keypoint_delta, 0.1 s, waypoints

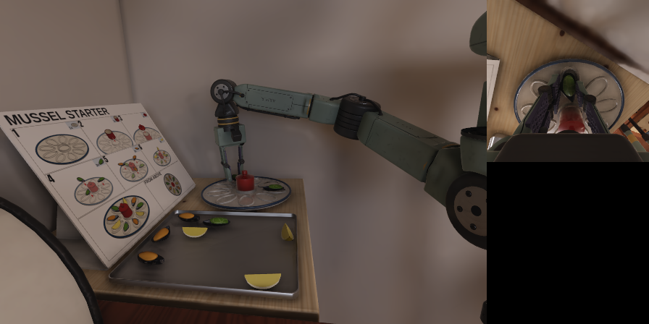R -40 230 795, 5 100 2, 95 -6 30, 27. Base. Camera 270, -1 24 97, 100 5 0

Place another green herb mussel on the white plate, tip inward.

R501507501503500501495500498 B500500500
